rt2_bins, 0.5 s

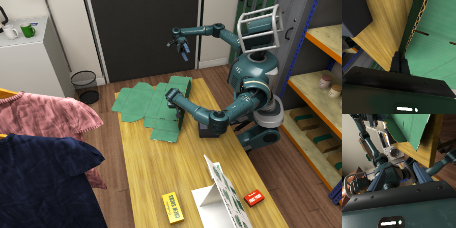R 437 -226 957, -49 81 -33, 15 -29 -94, 75. L 407 198 863, -19 -47 -86, 98 -7 -18, 2. Base. Camera 274 1269 1884, 13 -70 -70, -99 -17 -2

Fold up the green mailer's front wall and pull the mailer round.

0 164 130 117 142 162 92 82 111 93 153 102 73 101 255 128 128 128
